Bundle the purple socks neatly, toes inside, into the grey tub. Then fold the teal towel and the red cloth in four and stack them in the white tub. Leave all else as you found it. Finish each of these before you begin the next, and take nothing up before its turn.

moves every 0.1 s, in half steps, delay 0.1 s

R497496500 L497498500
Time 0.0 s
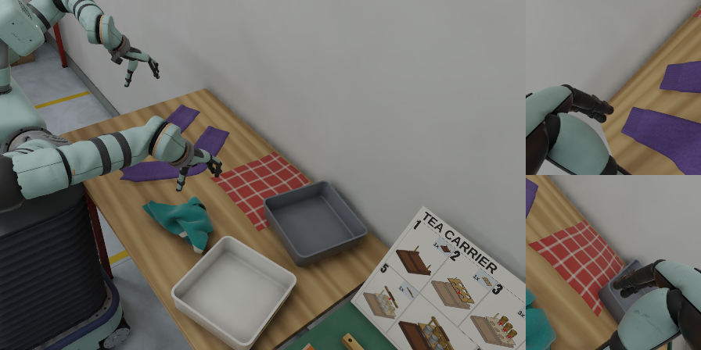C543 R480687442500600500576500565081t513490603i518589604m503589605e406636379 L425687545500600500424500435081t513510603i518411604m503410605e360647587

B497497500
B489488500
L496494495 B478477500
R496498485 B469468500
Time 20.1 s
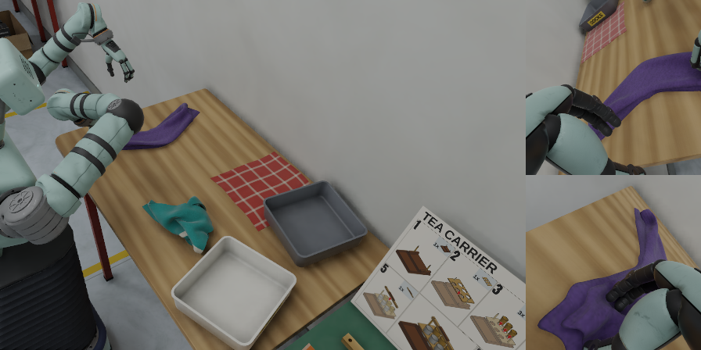C543 R394737531501600501579499562044t512512605i518568606m503567605e431669473 L399705576500600500408500540045t513490605i518432605m503432605e326709572

Rt500504500i500495500m500495500
Rt500504500i500495500
Rt500505500i500494500m500496501
Ri500494500m500496501
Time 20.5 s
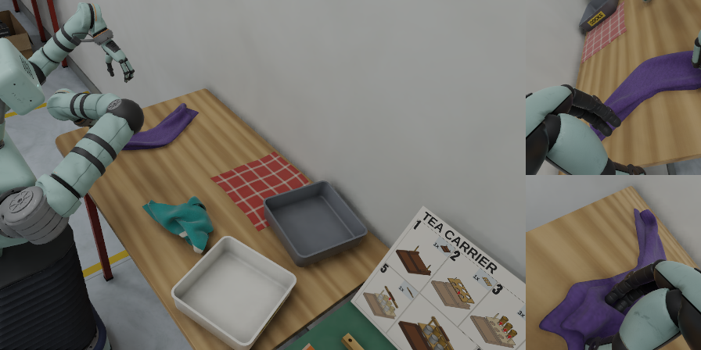C543 R394737531501600501579499562038t512514605i518566606m503563605e431669473 L399705576500600500408500540045t513490605i518432605m503432605e326709572

Rt500505500i500494500m500495500
Rt500505500i500493500m500495500
Rt500505500i500493500m500495500
Rt501505500i500493500m500495500
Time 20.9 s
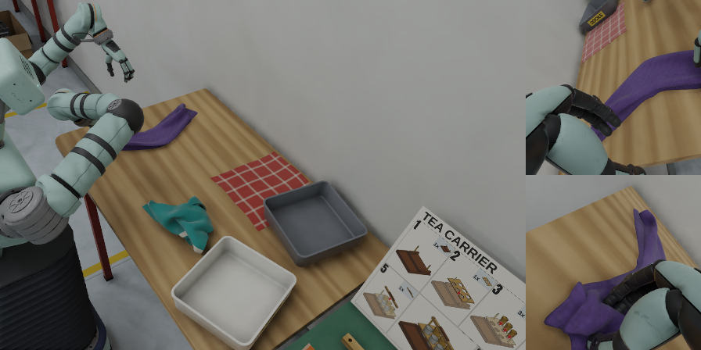C543 R394737531501600501579499562030t512518605i518561606m503559605e431669473 L399705576500600500408500540045t513490605i518432605m503432605e326709572

Rt501506499i500492499m500495500
Rt500506499i500496499m500495500
Rt500505500i500498499m500495500
Rm500495500
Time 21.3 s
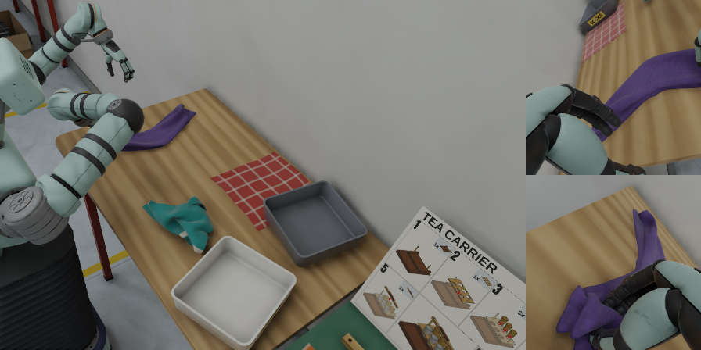C543 R394737531501600501579499562018t513524604i518554605m503553605e431669473 L399705576500600500408500540045t513490605i518432605m503432605e326709572

Rt500504500
Rt500506499i500501500m500495500
Rm500501500
R502504497t500506500m500501500
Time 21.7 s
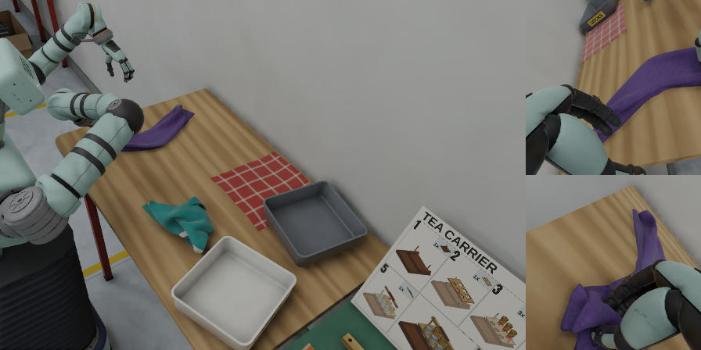C543 R394737531501600500579499562012t512527605i517553605m503549605e431669473 L399705576500600500408500540045t513490605i518432605m503432605e326709572

R509486502i500502501
R516466509t500505500
R521450513t500506499
R521446513t500506500
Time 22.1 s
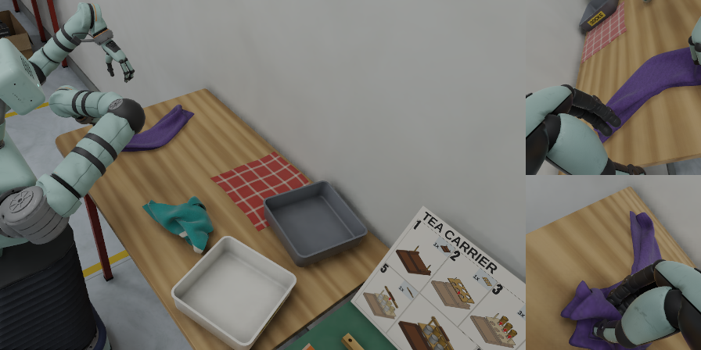C543 R396734532500600500579500562009t513531605i517555605m503551605e432668472 L399705576500600500408500540045t513490605i518432605m503432605e326709572

R525448516t500506500e514498491
R530452520t500506500
R544452528500498500500t500506498i500497499
R553450536501496498500t501510497i500492499m500495499
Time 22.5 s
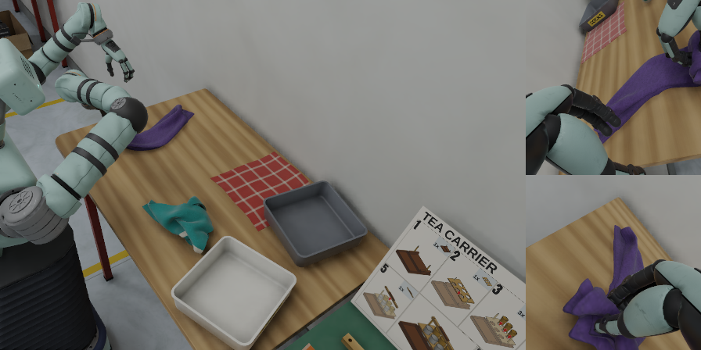C543 R402723537500600499578500562006t513535606i517556606m503552606e435665469 L399705576500600500408500540045t513490605i518432605m503432605e326709572

R556452539501494498500t501515495i500489498m500493498
R556456539t502516494i500489497m501492497
R549462531502496501500t502517494m501492497
R539470524i499490497
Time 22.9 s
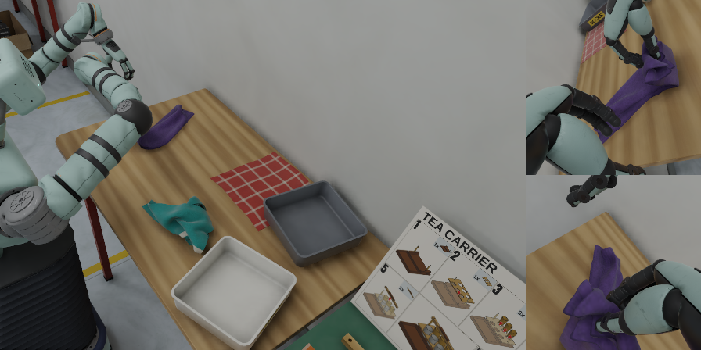C543 R412714544500600499576500564004t512536606i518552606m503552606e437666468 L399705576500600500408500540045t513490605i518432605m503432605e326709572

R522482514
hold
hold
R498496496501500498500m500492497
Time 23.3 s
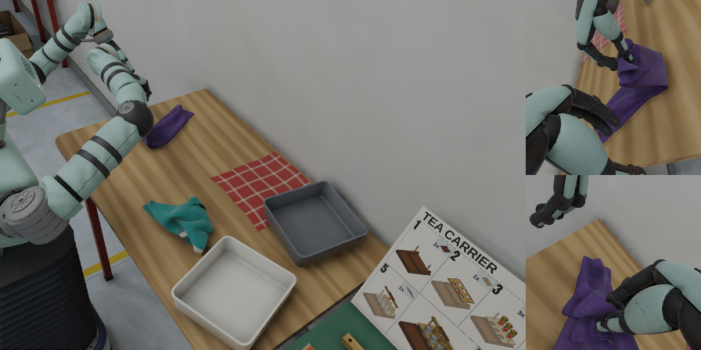C543 R419709549500600500575500566003t512536606i518552606m504551606e438667468 L399705576500600500408500540045t513490605i518432605m503432605e326709572

hold
hold
hold
hold
R525508516500494500500
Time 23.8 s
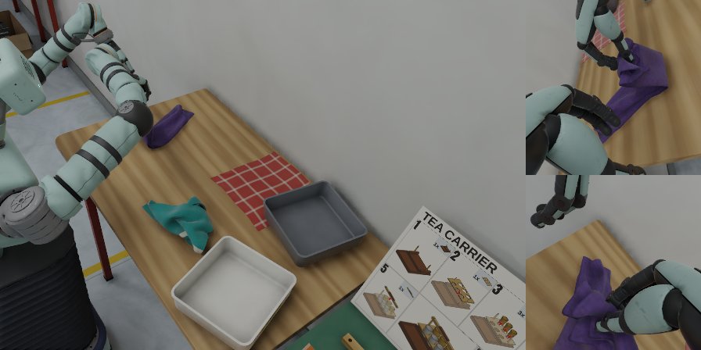C543 R419709549500600500575500566003t512536606i517552606m503551606e438666468 L399705576500600500408500540045t513490605i518432605m503432605e326709572

R551518535500490500500
R564528545500488500500 L501498498
R566534546504488498500
R561542542506490495500
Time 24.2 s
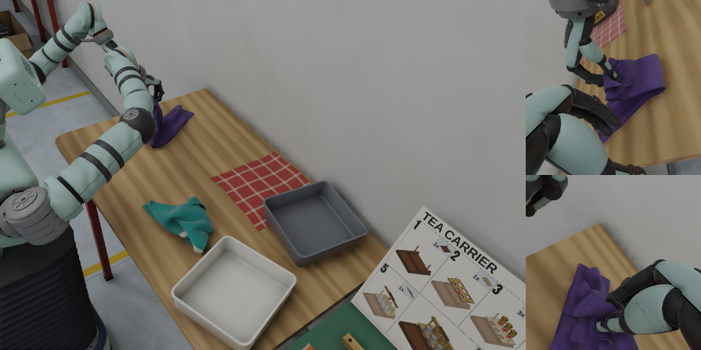C543 R430714558500600499570500571003t512536606i517552606m503551606e439673470 L399705576500600500408500540045t513490605i518432605m503432605e326709572

R556548536508494493500
R546552529509496494500
R536550522508496496500
R524548515505498496500
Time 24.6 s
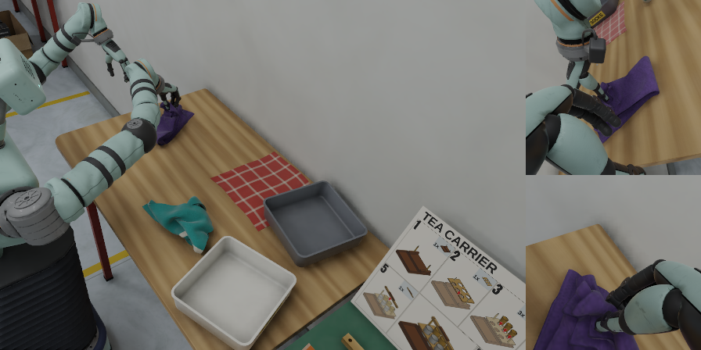C543 R442725566504600504567495574003t513536606i517552606m503551606e438683472 L399705576500600500408500540045t513490605i518432605m503432605e326709572

R514542508
R506524502
hold
hold
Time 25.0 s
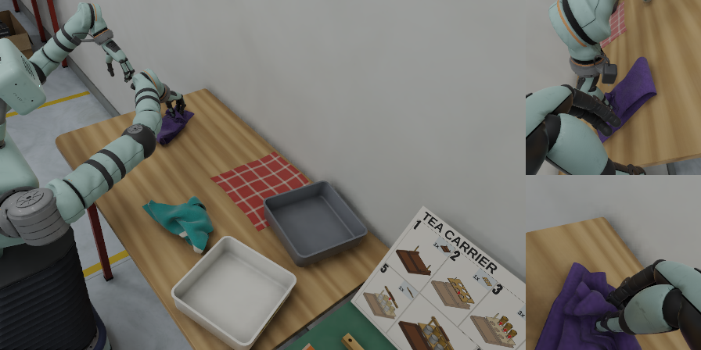C543 R444733568505600505567493574003t513536606i517552606m503551606e437689474 L399705576500600500408500540045t513490605i518432605m503432605e326709572

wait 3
R499498494
hold
hold
R499496494
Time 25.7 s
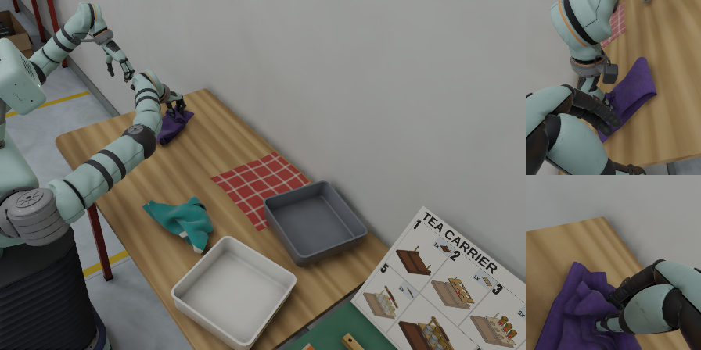C543 R444733568505600505567493574003t513536606i517552606m503551606e437689473 L399705576500600500408500540045t513490605i518432605m503432605e326709572

hold
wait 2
Rt501510497i500495499m500497499
Rt500486502i500513502m500515502
Rt500461500i500530500m500528501
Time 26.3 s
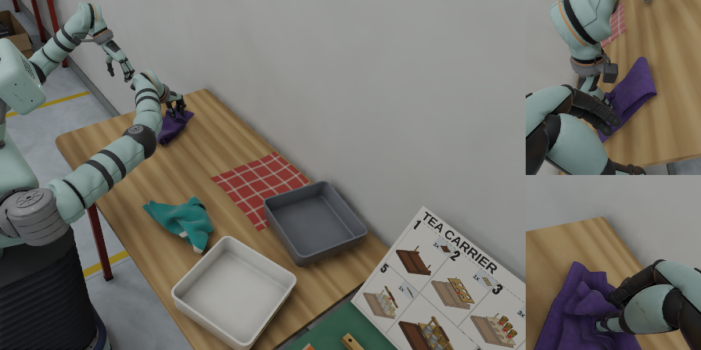C543 R444733568505600505567493574004t513536606i518553606m503552607e437689473 L399705576500600500408500540045t513490605i518432605m503432605e326709572

Rt500455498i500534498m500532500
Rt500458493i500524496m500521498
Rt500470491m500514497
Rt500480492
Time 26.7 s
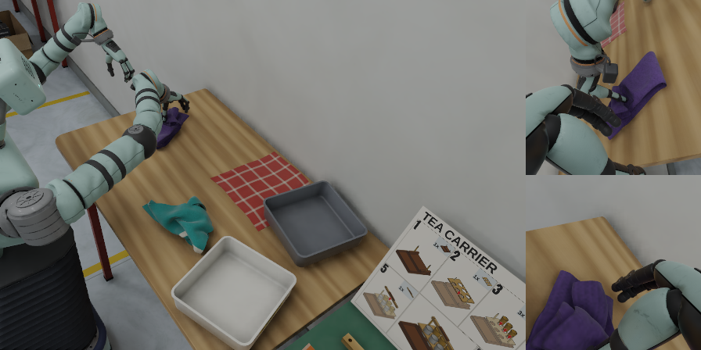C543 R444733568505600505567493574077t513495605i518586605m503583607e437689473 L399705576500600500408500540045t513490605i518432605m503432605e326709572

Rt500497499
Rt500506502
Rt500507503
R501492496t500506502
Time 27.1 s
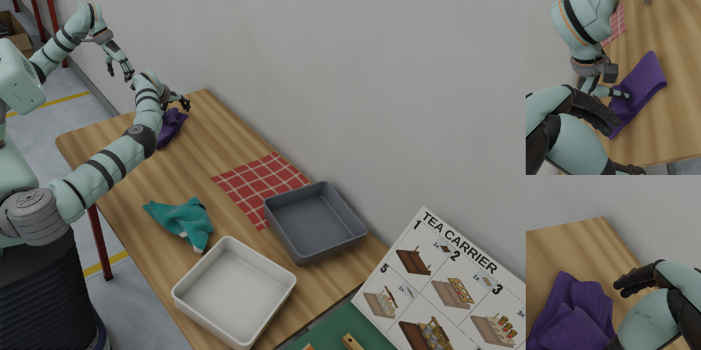C543 R444733568505600505567493574081t513485601i518589604m503590605e437689473 L399705576500600500408500540045t513490605i518432605m503432605e326709572

R501486496
R498476496 L505500489500492500500
R498466496 L515506479500478500500
R504454488500496500500 L524512468500466500500
